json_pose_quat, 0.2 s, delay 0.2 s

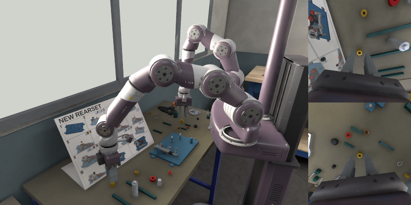R 311 -262 58, 0 1 -100, 94 34 0, 30. L 514 327 55, 0 0 -100, -71 70 0, 30. Base. Camera 204 871 623, 23 -89 -39, -97 -25 0
{"right": {"position": [0.311, -0.262, 0.058], "rotation": [0.002, -0.576, -0.817, -0.002], "gripper": 0.030}, "left": {"position": [0.514, 0.327, 0.055], "rotation": [0.001, -0.385, 0.923, -0.001], "gripper": 0.030}, "base": [0.000, 0.000, 0.000]}

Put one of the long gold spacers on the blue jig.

{"right": {"position": [0.311, -0.266, 0.054], "rotation": [0.002, -0.575, -0.818, -0.001]}, "left": {"position": [0.514, 0.328, 0.055]}}
